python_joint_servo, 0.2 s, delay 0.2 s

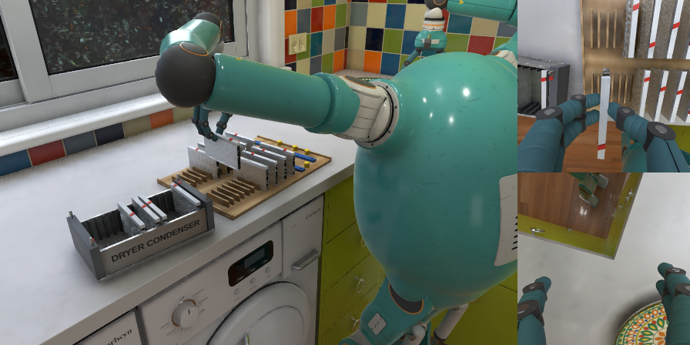R joints 72 104 -36 125 -63 99 -166, 311 -348 201, 1 1 -100, 84 54 1, 126, tips 0 -75 146, 12 74 147, -12 74 147. L joints 107 109 -82 122 -68 93 -39, 325 387 180, 0 0 -100, 25 -97 0, 5, tips 0 12 145, 12 -10 146, -12 -11 146. Torso joints 476. Base. Camera -514 767 525, 77 -46 -45, -52 -85 -3
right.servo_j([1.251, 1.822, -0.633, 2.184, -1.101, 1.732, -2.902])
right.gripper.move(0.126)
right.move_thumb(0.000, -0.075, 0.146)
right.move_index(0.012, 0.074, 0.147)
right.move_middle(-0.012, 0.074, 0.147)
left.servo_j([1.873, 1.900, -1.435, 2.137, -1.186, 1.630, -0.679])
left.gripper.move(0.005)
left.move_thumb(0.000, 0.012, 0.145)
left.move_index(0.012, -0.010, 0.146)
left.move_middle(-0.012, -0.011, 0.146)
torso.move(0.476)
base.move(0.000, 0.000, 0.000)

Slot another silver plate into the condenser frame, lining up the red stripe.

right.servo_j([1.251, 1.821, -0.633, 2.183, -1.101, 1.733, -2.902])
left.servo_j([1.841, 2.079, -1.481, 1.975, -1.230, 1.681, -1.065])
left.gripper.move(0.000)
left.move_thumb(0.000, 0.000, 0.140)
left.move_index(0.012, -0.001, 0.142)
left.move_middle(-0.012, -0.002, 0.143)
